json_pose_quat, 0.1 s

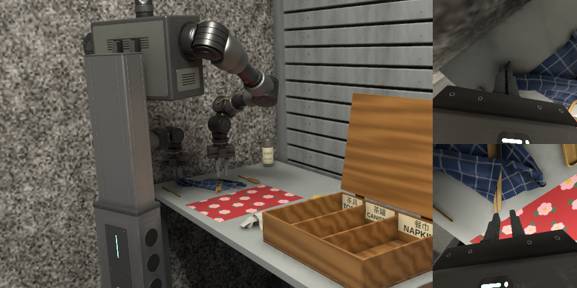R 399 -38 81, 0 0 -100, 71 -70 0, 22. L 397 205 27, 10 4 -99, 34 -94 0, 3. Base. Camera -1256 -1229 639, 79 58 -21, 58 -81 -6
{"right": {"position": [0.399, -0.038, 0.081], "rotation": [0.000, -0.923, -0.384, 0.000], "gripper": 0.022}, "left": {"position": [0.397, 0.205, 0.027], "rotation": [0.011, -0.984, -0.171, -0.052], "gripper": 0.003}, "base": [0.000, 0.000, 0.000]}

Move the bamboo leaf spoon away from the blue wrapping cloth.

{"right": {"position": [0.388, -0.034, 0.074], "rotation": [0.000, -0.939, -0.344, 0.000]}, "left": {"position": [0.397, 0.204, 0.027], "gripper": 0.006}}
